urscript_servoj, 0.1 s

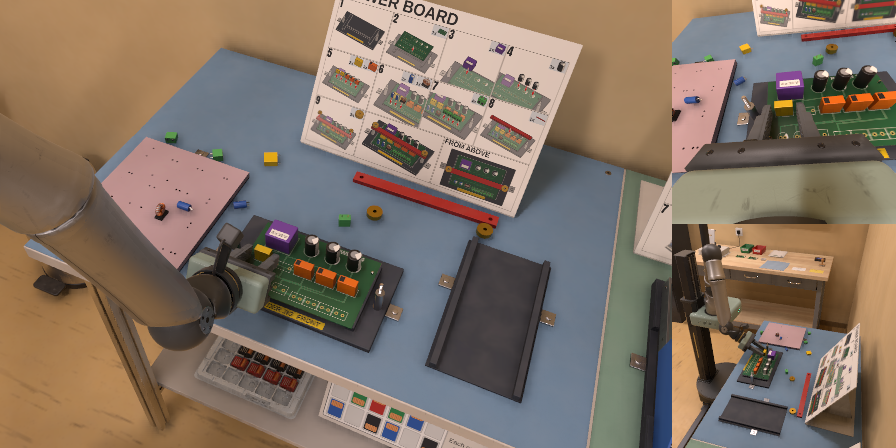R joints 57 37 3 125 114 49 19, 472 -324 28, 87 2 -50, 2 -100 0, 35. Torso joints 503. Base. Camera -4 -616 760, 61 22 -76, 40 -91 6
servoj([0.9888, 0.6448, 0.0540, 2.1803, 1.9814, 0.8627, 0.3244])
rq_move(175)
set_torso([0.503])
set_base([0.000, 0.000, 0.0000])

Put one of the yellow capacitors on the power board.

rq_move(162)
